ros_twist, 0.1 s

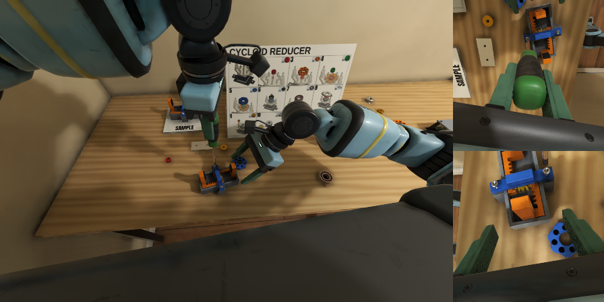R 407 -89 58, -8 61 -79, 99 13 0, 80. L 431 -15 220, -1 0 -100, -95 30 1, 29. Base. Camera 196 -11 466, 56 -9 -82, -16 -99 0

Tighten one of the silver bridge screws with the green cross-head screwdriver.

right_twist: {linear: {x: 0.002, y: 0.033, z: -0.051}, angular: {x: 0.00, y: 0.00, z: 0.00}}
right_gripper: {position: 0.080}
left_twist: {linear: {x: 0.000, y: 0.000, z: 0.000}, angular: {x: 0.00, y: 0.00, z: 0.00}}
left_gripper: {position: 0.000}
cmd_vel: {linear: {x: 0.000, y: 0.000}, angular: {z: 0.00}}
